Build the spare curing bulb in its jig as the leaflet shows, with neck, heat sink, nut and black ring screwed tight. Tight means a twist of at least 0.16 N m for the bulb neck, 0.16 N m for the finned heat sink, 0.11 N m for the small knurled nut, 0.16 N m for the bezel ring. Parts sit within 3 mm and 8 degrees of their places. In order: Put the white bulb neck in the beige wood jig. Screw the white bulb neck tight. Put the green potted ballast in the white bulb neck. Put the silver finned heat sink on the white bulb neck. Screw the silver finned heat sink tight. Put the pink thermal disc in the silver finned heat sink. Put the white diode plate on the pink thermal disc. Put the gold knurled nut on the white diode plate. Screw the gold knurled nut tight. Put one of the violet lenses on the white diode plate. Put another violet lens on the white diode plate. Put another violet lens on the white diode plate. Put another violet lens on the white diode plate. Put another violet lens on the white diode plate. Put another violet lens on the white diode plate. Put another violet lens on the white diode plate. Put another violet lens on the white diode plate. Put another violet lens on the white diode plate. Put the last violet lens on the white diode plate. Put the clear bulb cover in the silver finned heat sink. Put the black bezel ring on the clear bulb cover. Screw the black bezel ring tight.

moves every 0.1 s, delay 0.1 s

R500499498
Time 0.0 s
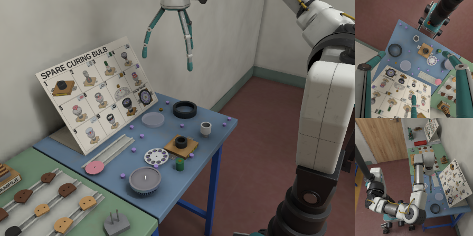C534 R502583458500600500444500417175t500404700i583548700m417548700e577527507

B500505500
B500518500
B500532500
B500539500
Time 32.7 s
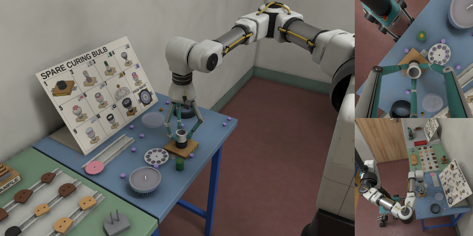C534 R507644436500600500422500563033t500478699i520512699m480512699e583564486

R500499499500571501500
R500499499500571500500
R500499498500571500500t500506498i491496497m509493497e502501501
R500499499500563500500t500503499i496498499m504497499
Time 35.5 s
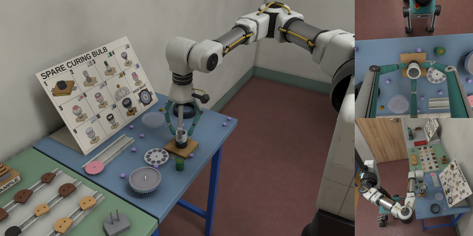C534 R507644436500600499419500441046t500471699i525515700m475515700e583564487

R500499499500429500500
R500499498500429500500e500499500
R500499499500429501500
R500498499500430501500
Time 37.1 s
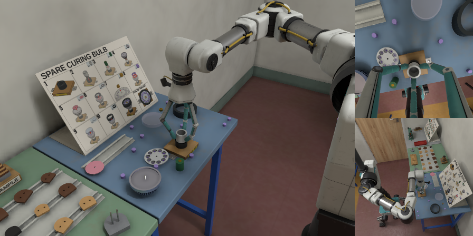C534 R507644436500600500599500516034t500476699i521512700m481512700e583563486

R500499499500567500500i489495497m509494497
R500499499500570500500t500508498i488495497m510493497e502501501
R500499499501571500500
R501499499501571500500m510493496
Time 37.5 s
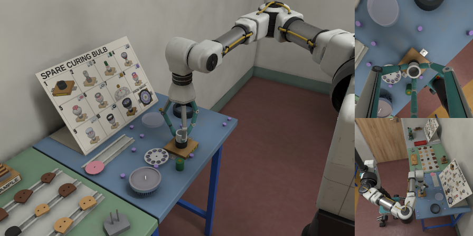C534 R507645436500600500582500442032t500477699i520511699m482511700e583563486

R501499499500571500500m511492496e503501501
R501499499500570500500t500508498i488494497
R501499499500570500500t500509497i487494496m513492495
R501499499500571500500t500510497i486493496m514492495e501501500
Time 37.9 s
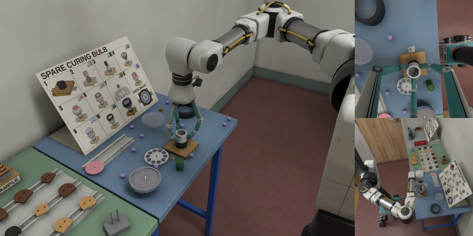C534 R507645436500600500511500401032t500477699i519511699m481511700e583563486

R501499499500571500500
R501498499500571500500
R501499498500571500500m514491495e502501501
R501499498500571500500
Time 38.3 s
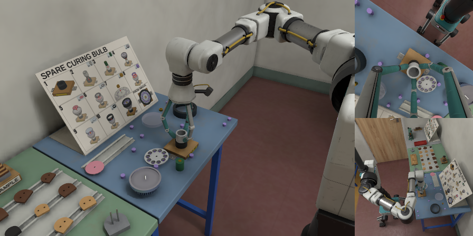C534 R507645436500600500425500434032t500477699i519512699m481511699e583564487

R501498498500571500500
R501498498500570500500e501501500
R501498498500570500500
R501498498500571500500
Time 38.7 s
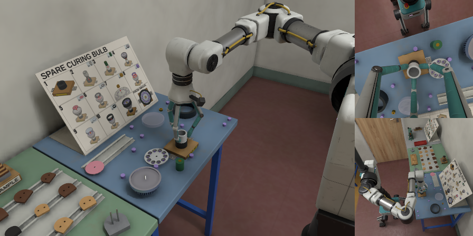C534 R507645436500600500401500513032t500477699i519512700m481511699e583564487

R501499498500571500500e502502501
R501499498500571500500
R500498498500571500500
R500498498500571500500i483497495m510486495e502501501
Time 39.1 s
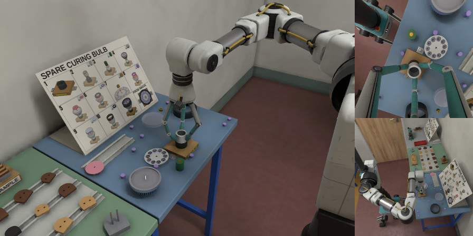C534 R507645436500600500435500576032t500478699i522508700m484515699e583564487

R500499498500571500500i481501495m508481495
R501499499500569500500i482507496m505477495
R502498499500560500500e503501501
R503499498500547500500t500510497i485507497
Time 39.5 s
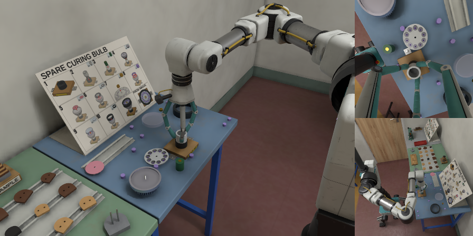C534 R507645436500600500513500599031t500477698i519506699m489520699e583565487

R504498497500528500500
R502499497500514500500
hold
hold
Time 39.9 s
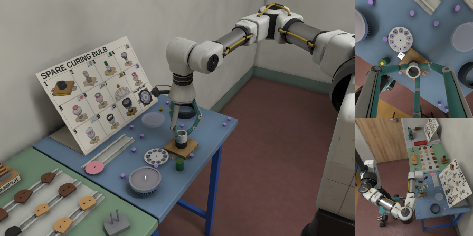C534 R507645436500600500544500590031t500476699i519510699m490519698e584565487

Ri484501496
Rt501508498i489499497m504489497
R501498497t500503499i496500499m500494499
R501496497t500499500i501500500m499500500
R501487498t500498500i501501500m498499500
R500477497500499500500t500499500i499500500
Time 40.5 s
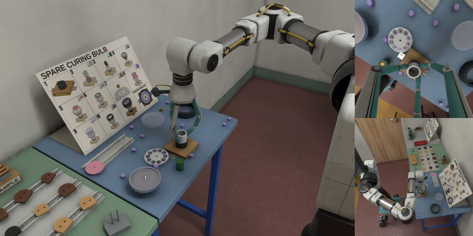C534 R507644436500600500545500590036t500475699i522511699m490521698e584564487

R500469492500493500500t500499500i499501500m499499500
R499468486500484500500t500498500i500501500m498500500
R499479476501470500500t500499501i502502500m493500501e488488495
R499493468501459500500m491497501e483494493
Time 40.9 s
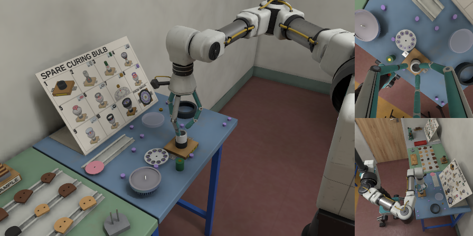C534 R507634432499600500529500596038t500473699i522512699m487520698e582560486

R499507462500452499500m491495501
R498514461500450499500t500499500i501501500
R499519462500452500500t500499500m497497500
R499520464500455500500
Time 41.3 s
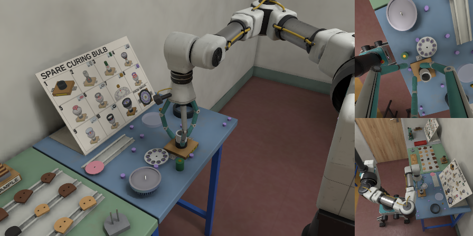C534 R506638420500600500472500596041t500473699i524513699m478515699e573561482

R500519470500463500500m499499500
R499514478500473500500
R500509487499484500500
hold
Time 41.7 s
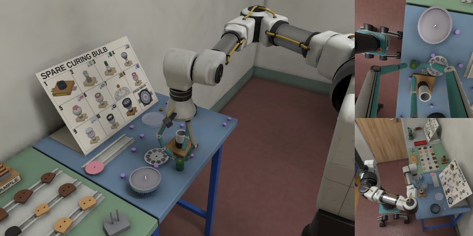C534 R506644411500600500439500579041t500473699i524514699m477514699e567565479

hold
hold
R500504499
R500510500
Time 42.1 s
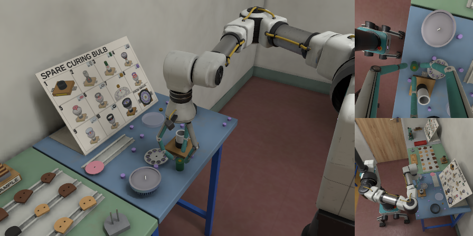C534 R506644411500600499437501578041t500473699i524514699m477514699e567566479

R500515500e501506501
R500515499501500501500t500503500i498499500m501499500
R500510499t500505500i496498500m503498500
R500505498t500505500i496498500
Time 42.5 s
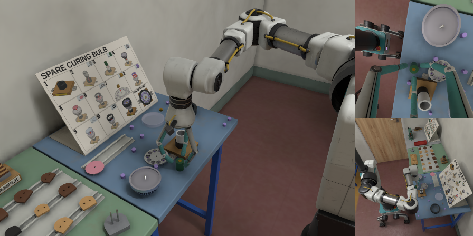C534 R506650411500600500437500578037t500476699i522513699m478513699e567568479

Rt500505500i496498500m503498500
Rt500505500i496498500m503498500
Rt500505500i496498500m503498500
R501499499t500505500i496498500m503498500
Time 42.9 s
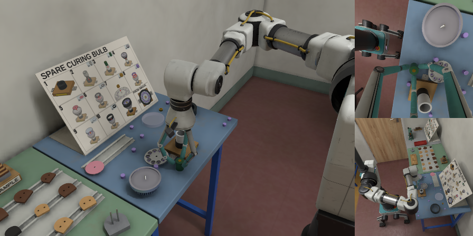C534 R506650411499600500437500578027t500482700i517510699m482511699e567568479

Rt500505500i496497500m503498500
Rt500502499i498498499m501499500
Rt500502499i496497498m503498499
R500496498
R500489498500499500500i497498499
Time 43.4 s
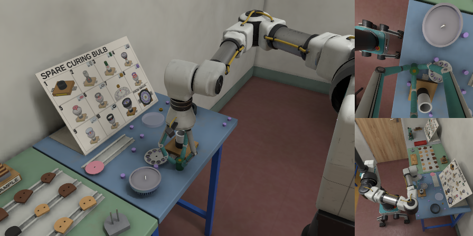C534 R506650411500600500437500578025t500483700i516509699m483510699e567568479

R500479501500492500500
R501471508500482500500
R502467517500470500500
R503467526500461500500
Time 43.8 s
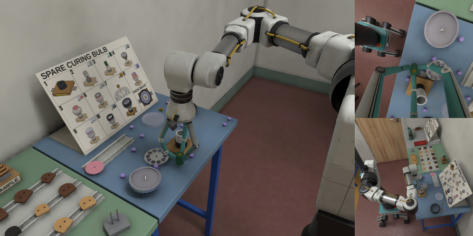C534 R506640415499600500421500561025t500483700i516510699m483510699e569563480

R503469532500456500500
R503471536500453500500e528487512
R503476537500453500500e528489511
R503480536500453500500
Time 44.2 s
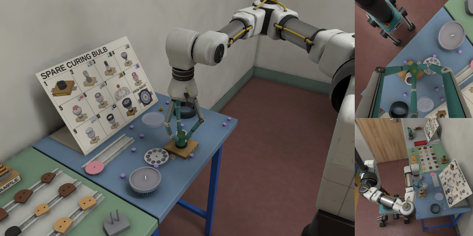C534 R507632426499600499401499517025t500483700i516510699m483510699e579559485

R502489531501460500500
R502499523501470499500
R501505514501481499500
hold
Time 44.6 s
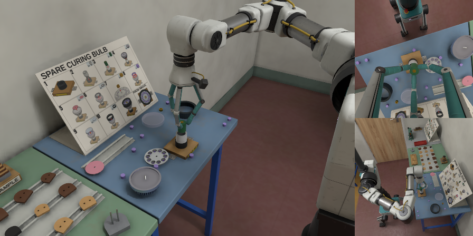C534 R508630435500600499403500477025t500483700i516510699m483510699e584559487

R501502501
hold
hold
hold
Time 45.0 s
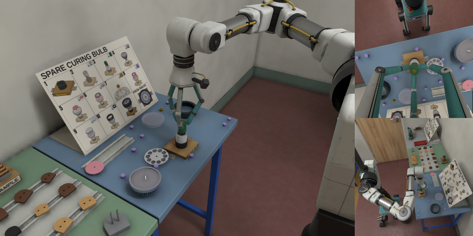C534 R508631436500600499403500474025t500483700i516510699m483510699e585559487

R499503498501500501500
R499506498
R499508498
R500506499
R500504499
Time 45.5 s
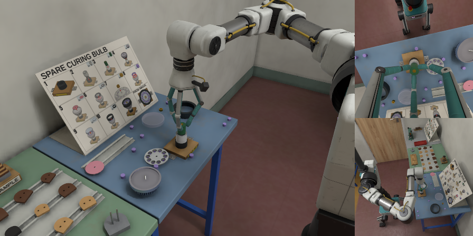C534 R508634436499600500403499474025t500483700i516510699m483510699e584561487

R500502499
R500501499
hold
hold
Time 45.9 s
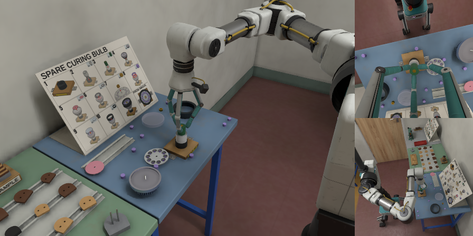C534 R508635436499600500403499474025t500483700i516510699m483510699e584561487

hold
R501503498
R501508498
R501512498
R500511499i498499499
R500508499t500501500i499500500m501500500
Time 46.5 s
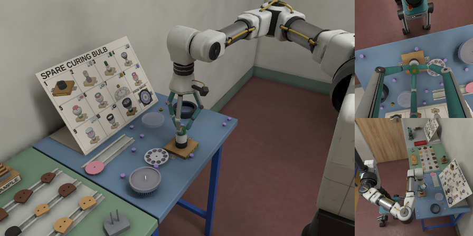C534 R508638436500600500403500474025t500483700i516510699m483510699e584563487

Rt500499500i501500500m499500500
Rt500498500i501500500m499501500
Rt500498500i502501500m498501500
Rt500497500i502501500m498501500
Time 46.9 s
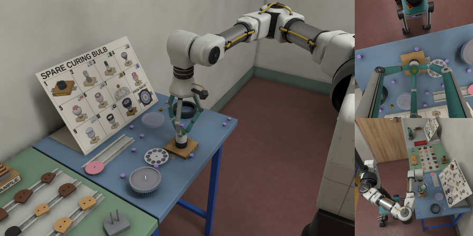C534 R508640436499600500403499474028t500481700i518510700m481511699e584564487

Rt500493500i505503500m495503500
Rt500494500i503502500m497502500
Rm499501500
R501494498t500506500i495497500m504497500
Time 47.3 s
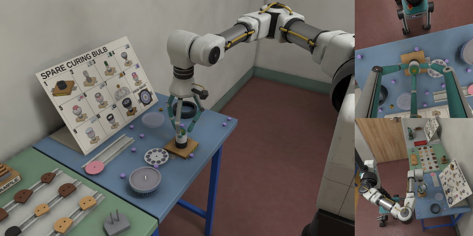C534 R508640436499600500403499474038t500475700i522513700m478513699e584564487

R501484498500499500500t500506500
R503477495501492500500t500506500m504497500
R506477490501481501500t500503500i497498500m504498500e502488500
R511488484502467501500t500504499i496498499m504498499e503492501
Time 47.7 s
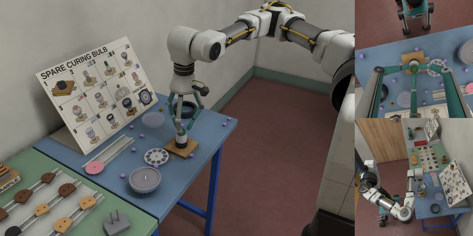C534 R508635435499600500405499469026t500481700i517510700m482510699e584561487

R515501480502456501500i496498499
R517514478503449501500t500501500i499499500m501499500
R517522478503447501500t500499501i501501501
R516527479503449501500m500500501
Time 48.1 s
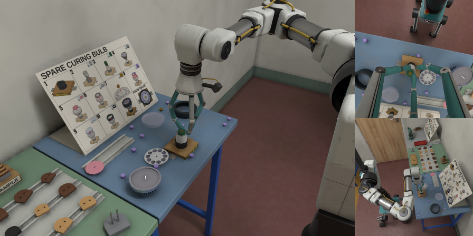C534 R513636429497600502433500426020t500484699i513508699m485508699e584563487

R514530481503452501500t500499500e502516501
R510529485503459500500
R506525491502468500500
R503517495501480500500
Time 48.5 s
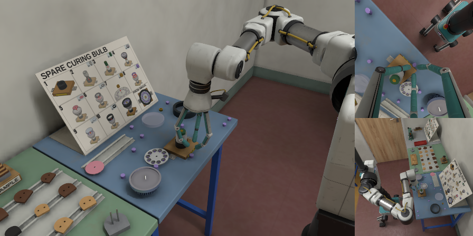C534 R517646423495600504482503402021t500483700i514509700m485509700e584568487

R501509498
hold
R500500499500499500500
hold
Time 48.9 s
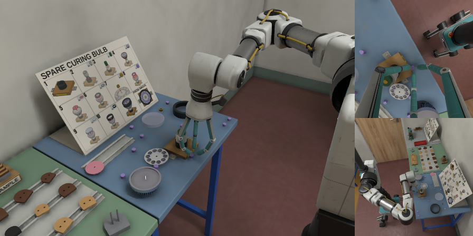C534 R517649423494600503495503400021t500483699i514509700m485508700e584569487

hold
hold
R501505499
R501510499
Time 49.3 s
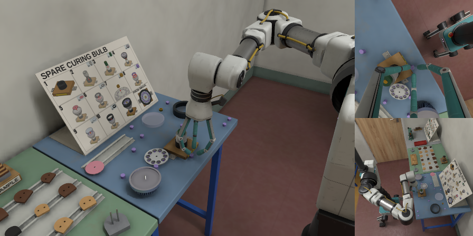C534 R518650423494600503495503400021t500483699i514509700m485508700e584569487

R501515499
R500514499t500503500i497498500m503499500
R500510498t500502499i497498499m503498499
R500506499t500503499i496497498m504498498
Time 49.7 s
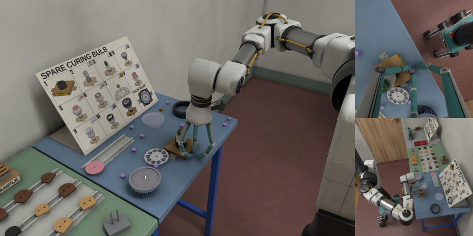C534 R518655423495600503495503400017t500485699i512507700m487508699e584573487

R500502499t500499500i499499500m500499500
Rt500502500i497498500m503498500
Ri498499500
Rm503498499
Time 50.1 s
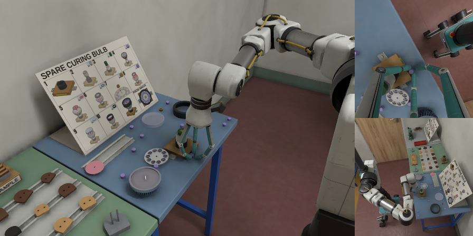C534 R517656423494600503495503400013t500485699i509505699m488507699e584573487

R500499499501500500500t500503500m503498499
Ri499499500
Rt500503499m502497499
R500499498
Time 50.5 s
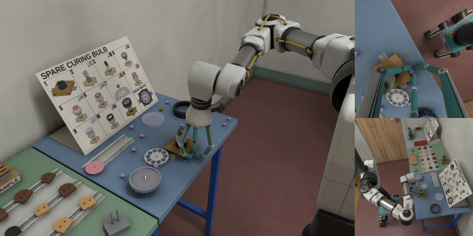C534 R517656423494600504495503400012t500486699i508505699m489508699e584573486

R502498497
R503497496
R506497494
R508498493
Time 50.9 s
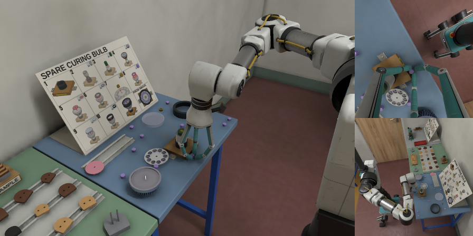C534 R518655422494600504495503400011t500486699i508504699m489508699e584573486

R510499492
R510500492t500502500m501497500
R507500493t500501500m500499500
R505501495t500499500m499500500
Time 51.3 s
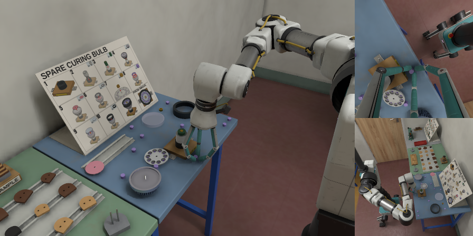C534 R521655420494600504495503400012t500486699i508504699m488508700e584573487

Ri501501500m499501500
Rt500498500i502501500m499501500
R501499498t500497500i503502500m498501500
Ri503502500
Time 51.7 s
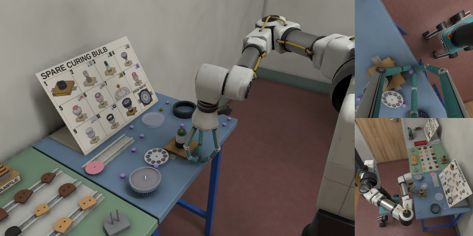C534 R522656420494600504495503400016t500483699i510505699m487509700e584574487

Rt500499500i505503501m498500500
R500497499
R499490498500499500500i503502501m499500500
R496482496500497500500t500498500i504502500m497501500
